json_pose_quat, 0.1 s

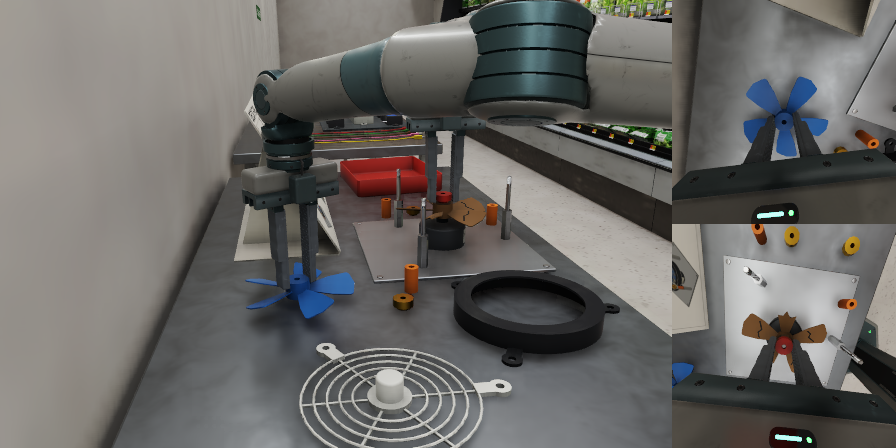R 571 -11 919, 0 0 -100, -93 -36 0, 29. L 751 270 863, 0 0 -100, -66 -75 0, 33. Camera 469 959 1189, 29 -90 -32, -96 -29 -3
{"right": {"position": [0.571, -0.011, 0.919], "rotation": [0.002, -0.823, 0.568, 0.000], "gripper": 0.029}, "left": {"position": [0.751, 0.270, 0.863], "rotation": [0.000, 0.937, -0.350, 0.002], "gripper": 0.033}}

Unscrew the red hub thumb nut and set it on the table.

{"right": {"position": [0.572, -0.012, 0.919], "rotation": [0.000, -0.961, 0.275, 0.000], "gripper": 0.000}, "left": {"position": [0.736, 0.248, 0.909], "rotation": [0.001, 0.947, -0.321, 0.002], "gripper": 0.022}}
